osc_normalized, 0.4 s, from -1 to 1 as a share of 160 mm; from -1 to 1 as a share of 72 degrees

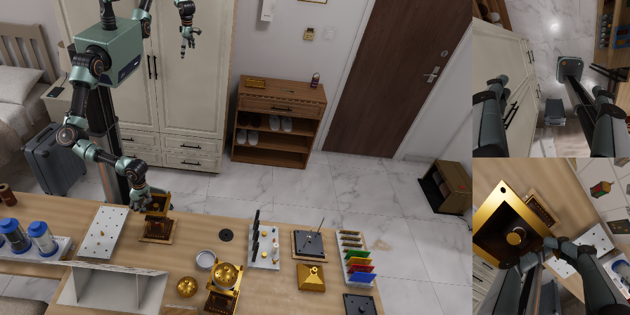R 417 -542 223, 0 -3 -100, -46 -89 3, 0, tips 0 -5 142, 12 -3 140, -12 12 144. L 309 332 580, 0 0 -100, 0 -100 0, 126, tips 0 75 145, 12 -74 147, -12 -74 147. Base. Camera 937 -1327 1377, -12 73 -67, 97 24 9

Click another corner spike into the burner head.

[0.010, -0.003, 0.103, 0.000, 0.000, 0.000, 1.00, 0.000, 0.000, 0.000, 0.000, 0.000, 0.000, 0.000, 0.000, 0.000, 0.015, -0.005, -0.001, 0.001, 0.002, 0.000, -1.00, 0.000, 0.000, 0.000, 0.000, 0.000, 0.000, 0.000, 0.000, 0.000, 0.000, 0.000, 0.000]
